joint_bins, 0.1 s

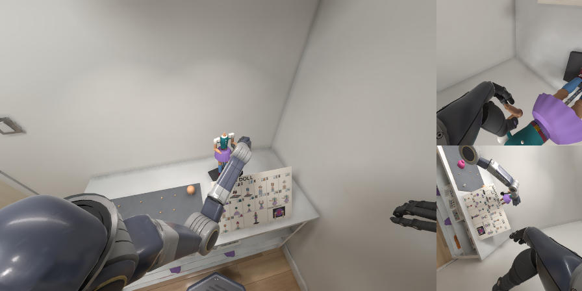R joints 91 65 -45 114 98 -101 -49, 358 -365 493, 30 -17 -94, 51 86 0, 96, tips 15 -12 123, 21 106 124, 4 106 125, -13 107 122, -28 104 102. L joints -26 37 18 66 -34 -44 -60, 705 153 303, 58 70 -41, -67 70 24, 27, tips 15 -26 124, 24 -68 125, 6 -68 125, -10 -41 62, -22 -40 56. Torso joints 721. Base. Camera 111 28 848, 69 27 -68, 36 -93 0

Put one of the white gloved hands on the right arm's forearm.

128 128 128 128 128 128 128 255 128 128 128 128 128 128 128 128 128 128 128 128 128 128 128 124 128 127 132 126 123 130 72 128 128 128 128 128 128 128 128 128 128 128 128 128 128 128 128 128 128 128
